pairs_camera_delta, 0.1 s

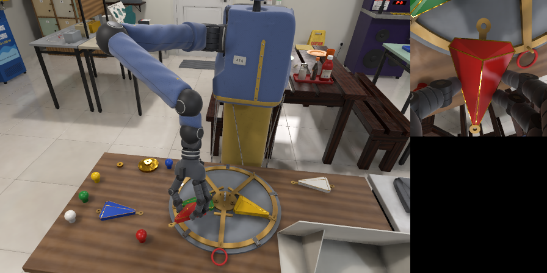R -58 246 893, -6 99 13, 85 12 -51, 47, tips 0 -34 177, 15 40 179, -15 30 179. Base. Camera 830, 1 -82 -57

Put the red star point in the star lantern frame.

position x=+59 y=+4 z=+16 rotation rx=+9.0 ry=-11.1 rz=-4.0 grip=-15 thumb thumb_x=+0 thumb_y=+15 thumb_z=-4 index index_x=+0 index_y=-12 index_z=-2 middle middle_x=+0 middle_y=-11 middle_z=-2
